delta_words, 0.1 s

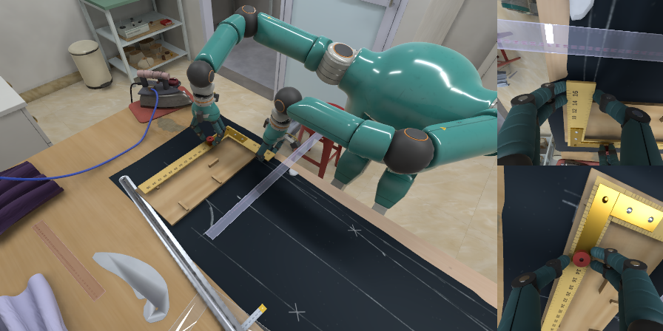R -135 627 680, -1 100 -1, 95 0 -32, 30, tips 0 -24 145, 12 24 147, -12 23 147. L 58 646 624, -18 97 14, -65 -1 -76, 35, tips 0 26 145, 12 -25 146, -12 -26 146. Base. Camera 672, 0 75 66, 100 0 0

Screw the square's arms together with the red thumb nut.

R right 1 down 1 near 1 ccw 29t500501500i500500500m500500500 L right 0 close 14t500488496i500510497m500510497 B500500500
